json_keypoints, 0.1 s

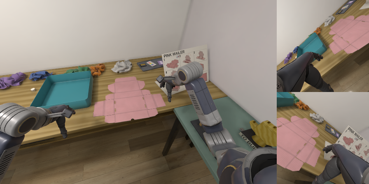R 543 -252 158, 0 0 -100, 100 0 0, 96, tips 15 -12 123, 23 106 124, 6 106 125, -10 40 66, -21 39 60. L 438 244 151, 0 0 -100, -100 0 0, 96, tips 15 12 123, 23 -106 124, 6 -106 125, -10 -40 66, -21 -39 60. Base. Head -10 43. Camera 115 -15 603, 71 -13 -69, -18 -98 0
{"right": {"points": [543.4, -251.7, 277.8, 485.1, -251.5, 158.0, 601.1, -251.6, 157.6], "thumb": [15.0, -12.3, 123.0], "index": [23.2, 105.5, 124.3], "middle": [6.1, 106.3, 125.3], "ring": [-9.6, 40.1, 65.7], "little": [-21.2, 38.8, 59.9]}, "left": {"points": [438.3, 244.1, 271.1, 379.9, 244.0, 151.4, 495.9, 244.0, 150.9], "thumb": [15.1, 12.3, 123.0], "index": [23.2, -105.5, 124.3], "middle": [5.9, -106.2, 125.3], "ring": [-9.9, -39.7, 66.2], "little": [-21.3, -38.8, 59.6]}, "base": [0.0, 0.0, 0.000], "head": [-0.181, 0.758]}

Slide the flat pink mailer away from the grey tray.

{"right": {"points": [542.8, -252.0, 278.0, 484.7, -251.8, 158.1, 600.7, -251.9, 157.9], "thumb": [14.9, -12.0, 123.1], "index": [23.1, 105.6, 124.3], "middle": [5.9, 106.3, 125.3], "ring": [-9.7, 40.2, 65.7], "little": [-20.7, 38.8, 59.6]}, "left": {"points": [437.6, 243.8, 271.4, 379.5, 243.7, 151.5, 495.5, 243.7, 151.4], "thumb": [15.1, 12.0, 123.1], "index": [23.1, -105.7, 124.2], "middle": [6.0, -106.2, 125.3], "ring": [-9.9, -39.7, 66.1], "little": [-20.6, -38.7, 59.5]}, "base": [10.1, -9.3, 0.088], "head": [-0.182, 0.758]}
